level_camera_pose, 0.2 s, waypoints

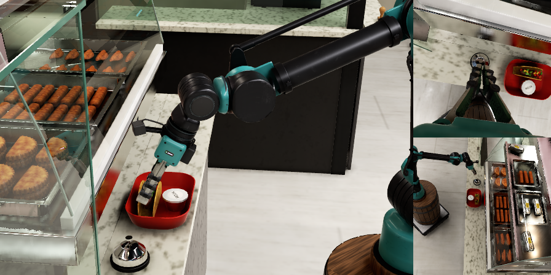R -123 679 1141, -44 90 4, 10 0 100, 4. Camera 1686, 0 43 90, 100 -1 0
R469670535456590504510500600004

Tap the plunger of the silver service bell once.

R476662535455589505510500600068
